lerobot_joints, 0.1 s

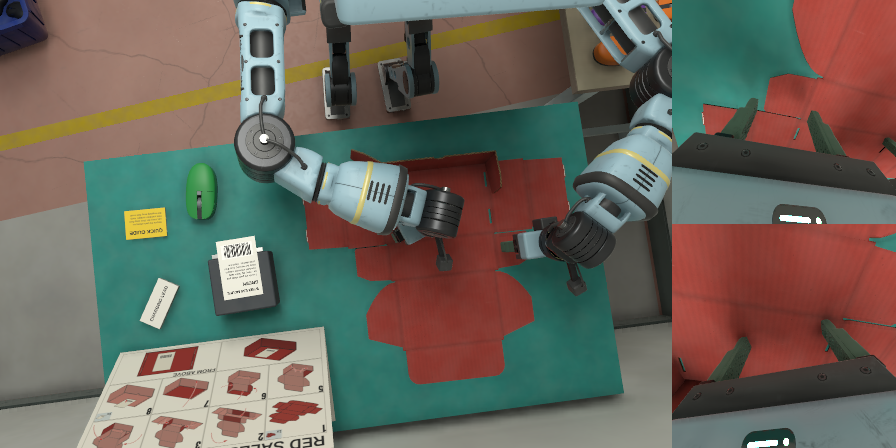R joints 131 12 -96 80 -84 85 -133, 559 -16 815, 2 1 -100, 36 -93 0, 99. L joints 134 29 -95 73 -80 88 -135, 627 182 850, 0 -7 -100, 1 -100 7, 70. Torso joints 272. Base. Camera 603 -208 1869, -6 2 -100, 13 99 1
{"right_j1.pos": 131.2, "right_j2.pos": 11.8, "right_j3.pos": -96.1, "right_j4.pos": 80.5, "right_j5.pos": -84.1, "right_j6.pos": 85.4, "right_j7.pos": -132.9, "right_grip.pos": 90, "left_j1.pos": 133.5, "left_j2.pos": 29.2, "left_j3.pos": -95.5, "left_j4.pos": 73.3, "left_j5.pos": -79.6, "left_j6.pos": 88.2, "left_j7.pos": -135.4, "left_grip.pos": 64, "t1.pos": 272.2, "forward.pos": 0.0, "left.pos": 0.0, "turn_left.pos": 0.0}

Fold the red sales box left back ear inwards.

{"right_j1.pos": 129.4, "right_j2.pos": 11.8, "right_j3.pos": -97.4, "right_j4.pos": 80.5, "right_j5.pos": -85.1, "right_j6.pos": 84.0, "right_j7.pos": -133.4, "right_grip.pos": 91, "left_j1.pos": 130.1, "left_j2.pos": 28.5, "left_j3.pos": -96.3, "left_j4.pos": 71.9, "left_j5.pos": -82.0, "left_j6.pos": 85.1, "left_j7.pos": -138.6, "left_grip.pos": 64, "t1.pos": 271.4, "forward.pos": 0.0, "left.pos": 0.0, "turn_left.pos": 0.0}
